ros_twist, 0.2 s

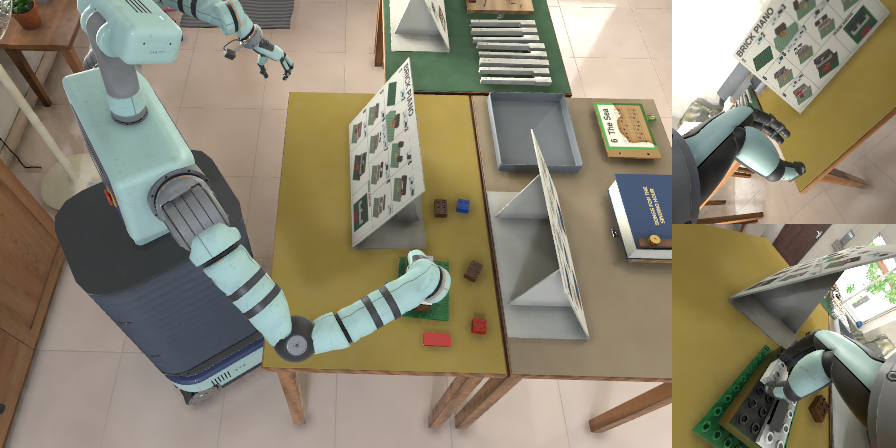R 447 -454 853, 1 1 -100, 61 80 1, 27, tips 13 20 105, 17 59 106, 3 59 105. L 447 201 959, 0 0 -100, -82 57 0, 39, tips 12 -13 104, 18 -65 105, 3 -65 105. Base. Camera -3 -830 2014, 27 44 -86, 85 -53 0

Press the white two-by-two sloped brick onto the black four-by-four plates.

right_twist: {linear: {x: -0.006, y: 0.006, z: -0.004}, angular: {x: 0.00, y: 0.00, z: 0.00}}
right_gripper: {position: 0.012}
right_thumb: {thumb_x: 0.000, thumb_y: 0.000, thumb_z: 0.000}
right_index: {index_x: 0.000, index_y: 0.000, index_z: 0.000}
right_middle: {middle_x: 0.000, middle_y: 0.000, middle_z: 0.000}
left_twist: {linear: {x: 0.000, y: 0.000, z: 0.000}, angular: {x: 0.00, y: 0.00, z: 0.00}}
left_gripper: {position: 0.039}
left_thumb: {thumb_x: 0.000, thumb_y: 0.000, thumb_z: 0.000}
left_index: {index_x: 0.000, index_y: 0.000, index_z: 0.000}
left_middle: {middle_x: 0.000, middle_y: 0.000, middle_z: 0.000}
cmd_vel: {linear: {x: 0.000, y: 0.000}, angular: {z: 0.00}}
